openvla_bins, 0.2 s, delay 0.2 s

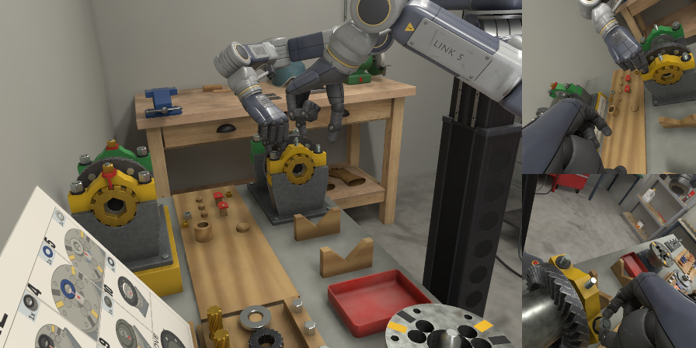R 32 -58 990, 5 92 39, 71 24 -66, 4, tips 11 33 124, 16 60 125, 7 45 63, -11 43 56, -22 42 51. L 98 -74 716, 4 92 39, 73 24 -65, 27, tips 15 -17 124, 15 -76 125, 6 -43 74, -10 -40 66, -22 -39 60. Base. Camera 505, -5 -92 -39

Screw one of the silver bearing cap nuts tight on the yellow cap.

128 129 128 128 135 132 0 129 128 128 128 129 129 128 128 128 128 128 128 128 128 128 128 128 128 128 128 128 72 128 128 128 128 128 128 128 128 128 128 128 128 128 128 128 128 128 128
